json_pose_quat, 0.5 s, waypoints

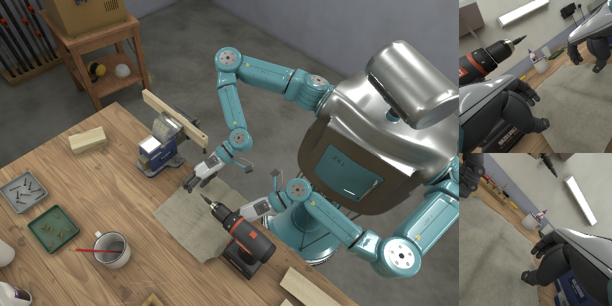R 517 -356 40, 38 -15 -91, 89 -21 40, 41, tips 15 19 125, 21 74 125, 4 75 126. L 514 -175 50, 24 -28 -93, -90 28 -32, 41, tips 15 -19 124, 21 -74 125, 4 -74 125. Camera 819 -32 886, -47 -32 -82, -66 75 8
{"right": {"position": [0.517, -0.356, 0.040], "rotation": [0.181, 0.771, 0.602, 0.104], "gripper": 0.041, "thumb": [0.015, 0.019, 0.125], "index": [0.021, 0.074, 0.125], "middle": [0.004, 0.075, 0.126]}, "left": {"position": [0.514, -0.175, 0.050], "rotation": [0.017, -0.569, 0.801, -0.186], "gripper": 0.041, "thumb": [0.015, -0.019, 0.124], "index": [0.021, -0.074, 0.125], "middle": [0.004, -0.074, 0.125]}}

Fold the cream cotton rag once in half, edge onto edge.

{"right": {"position": [0.483, -0.355, 0.051], "rotation": [0.279, 0.686, 0.633, 0.227]}, "left": {"position": [0.459, -0.182, 0.048], "rotation": [0.101, -0.557, 0.766, -0.303], "gripper": 0.040}}
